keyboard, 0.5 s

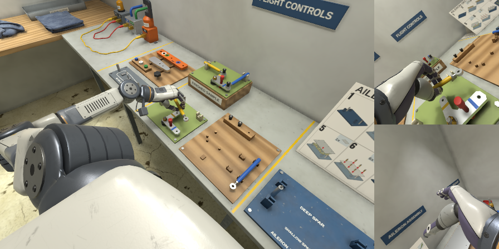R 603 76 -120, 58 26 77, 80 -36 -48, 96, tips 15 -12 123, 21 106 124, 4 106 125, -13 107 122, -28 104 102. L -32 524 535, 43 89 16, -82 46 -33, 9, tips 15 -33 124, 24 -57 125, 6 -57 125, -10 -42 56, -22 -42 51. Base. Head 49 50. Camera 605, 0 77 64, 100 0 0

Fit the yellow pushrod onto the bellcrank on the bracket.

L> a52 f16 w60 q17 x9
